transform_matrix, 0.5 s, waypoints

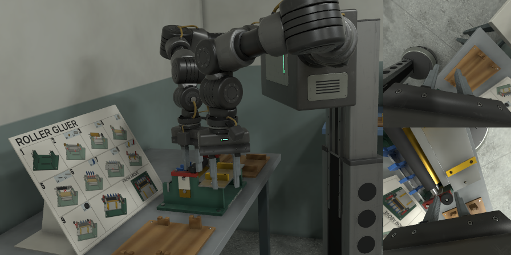R 426 86 133, 0 0 -100, -72 69 1, 34. L 390 401 187, 0 0 -100, 100 -9 0, 38. Base. Camera 571 1337 527, -12 -97 -21, -99 13 -7
right matrix: -0.689 -0.725 -0.005 0.426 -0.725 0.689 0.002 0.086 0.002 0.005 -1.000 0.133; gripper: 0.034
left matrix: 0.085 0.996 0.000 0.390 0.996 -0.085 0.005 0.401 0.005 0.000 -1.000 0.187; gripper: 0.038
base: 0.000 0.000 0.000

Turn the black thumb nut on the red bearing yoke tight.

right matrix: 0.281 -0.960 -0.004 0.426 -0.960 -0.281 -0.003 0.086 0.002 0.005 -1.000 0.134
left matrix: 0.090 0.996 -0.001 0.390 0.996 -0.090 0.011 0.401 0.010 -0.002 -1.000 0.187
base: 0.000 0.000 0.001
